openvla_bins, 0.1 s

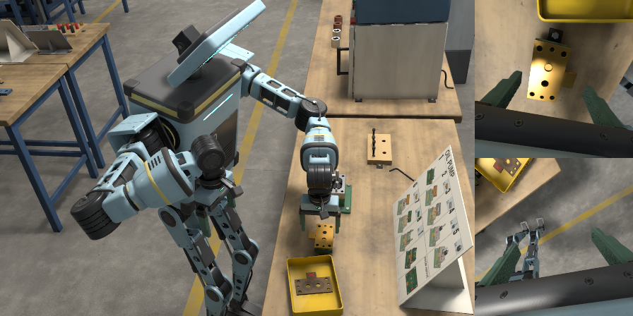R -47 155 1285, 11 80 59, -52 55 -65, 110. L 263 222 1561, 11 80 58, -97 -4 23, 95. Base. Camera 1196, -11 -80 -59

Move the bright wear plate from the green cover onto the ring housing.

128 128 128 128 128 128 255 129 133 132 128 128 128 220 128 128 128
